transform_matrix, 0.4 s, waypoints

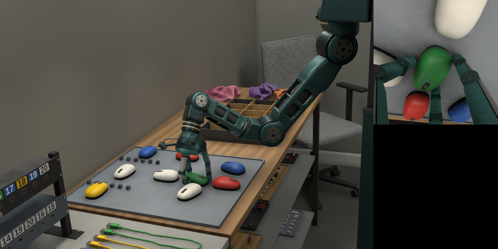R 366 395 31, 1 -10 -100, 18 -98 10, 70, tips 0 -45 152, 35 20 164, -38 22 164. Base. Camera -640 1422 701, 67 -67 -32, -72 -69 -7
matrix: 0.984 0.179 0.014 0.366 0.180 -0.979 -0.096 0.395 -0.003 0.097 -0.995 0.031; gripper: 0.070; thumb: 0.000 -0.045 0.152; index: 0.035 0.020 0.164; middle: -0.038 0.022 0.164
base: 0.000 0.000 0.000

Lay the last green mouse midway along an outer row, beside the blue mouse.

matrix: 0.984 0.179 0.015 0.366 0.179 -0.979 -0.096 0.395 -0.003 0.097 -0.995 0.031; gripper: 0.064; thumb: 0.000 -0.038 0.156; index: 0.036 0.020 0.164; middle: -0.038 0.021 0.164
